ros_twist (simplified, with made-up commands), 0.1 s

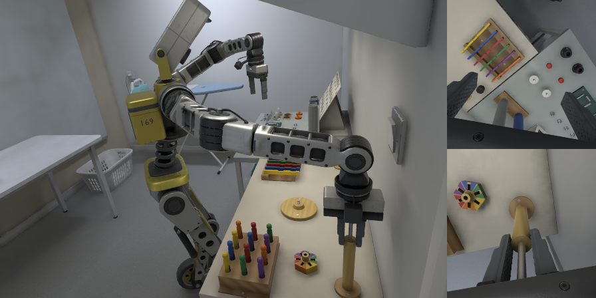R 297 -709 156, 0 0 -100, 81 -59 0, 24. L 403 -9 338, 0 0 -100, 0 100 0, 110. Base. Camera -61 -1116 628, 22 89 -40, 94 -30 -13

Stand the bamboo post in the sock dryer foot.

right_twist: {linear: {x: 0.008, y: 0.005, z: 0.090}, angular: {x: 0.00, y: 0.00, z: 0.00}}
right_gripper: {position: 0.000}
left_twist: {linear: {x: 0.000, y: 0.000, z: 0.000}, angular: {x: 0.00, y: 0.00, z: 0.00}}
left_gripper: {position: 0.110}
cmd_vel: {linear: {x: 0.000, y: 0.000}, angular: {z: 0.00}}
